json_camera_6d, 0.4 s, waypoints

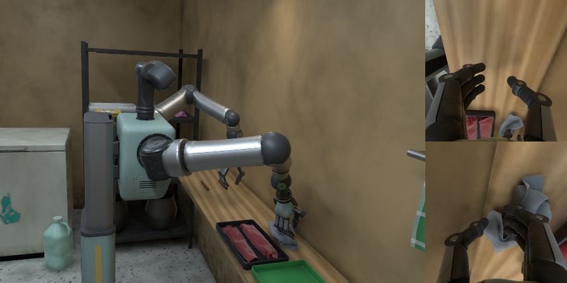R 312 345 1440, 26 86 45, -74 47 -48, 26, tips 0 -23 145, 23 22 147, 0 21 146, -23 21 146. L 89 195 1736, -5 97 22, 95 -2 30, 40, tips 0 30 145, 23 -28 146, 0 -29 147, -23 -28 146. Base. Camera 691, 6 -97 -23
{"right": {"position": [0.312, 0.345, 1.440], "rotation": [0.619, 0.213, -0.756, -0.742, 0.473, -0.475], "gripper": 0.026, "thumb": [0.000, -0.023, 0.145], "index": [0.023, 0.022, 0.147], "middle": [0.000, 0.021, 0.146], "ring": [-0.023, 0.021, 0.146]}, "left": {"position": [0.089, 0.195, 1.736], "rotation": [-0.298, -0.225, 0.927, 0.953, -0.015, 0.303], "gripper": 0.040, "thumb": [0.000, 0.030, 0.145], "index": [0.023, -0.028, 0.146], "middle": [0.000, -0.029, 0.147], "ring": [-0.023, -0.028, 0.146]}, "base": [0.000, 0.000, 0.000]}

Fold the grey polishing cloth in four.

{"right": {"position": [0.313, 0.355, 1.443], "rotation": [0.619, 0.212, -0.756, -0.742, 0.473, -0.475], "gripper": 0.027, "thumb": [0.000, -0.023, 0.145], "index": [0.023, 0.021, 0.147], "middle": [0.000, 0.021, 0.147], "ring": [-0.023, 0.021, 0.146]}, "left": {"position": [0.089, 0.195, 1.736], "rotation": [-0.298, -0.225, 0.927, 0.953, -0.015, 0.303], "gripper": 0.040, "thumb": [0.000, 0.030, 0.145], "index": [0.023, -0.027, 0.147], "middle": [0.000, -0.028, 0.147], "ring": [-0.023, -0.028, 0.147]}, "base": [0.000, 0.000, 0.000]}
